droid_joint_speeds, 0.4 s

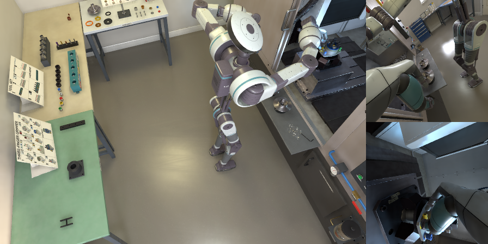R joints 88 -12 -83 51 28 -87 30, 835 216 292, 17 -61 -77, 95 32 -4, 15, tips 22 32 153, 23 81 154, 9 54 92. L joints 113 99 -119 123 115 -63 -73, 372 420 214, 5 1 -100, -6 100 1, 19, tips 22 -31 153, 23 -85 155, 9 -55 93. Torso joints 571. Base. Camera -615 -1071 1805, 11 52 -84, 96 -28 -5

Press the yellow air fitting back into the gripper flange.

[-0.01, 0.00, 0.00, -0.01, -0.01, 0.01, 0.00, 0.88, 0.000, 0.007, -0.001, 0.001, 0.001, -0.001, 0.000, 0.000, 0.001, 0.00, 0.00, 0.00, 0.00, 0.00, 0.00, 0.00, 0.84, 0.000, 0.000, 0.000, 0.000, 0.000, 0.000, 0.000, 0.000, 0.000, 0.000, 0.000, 0.000, 0.000]
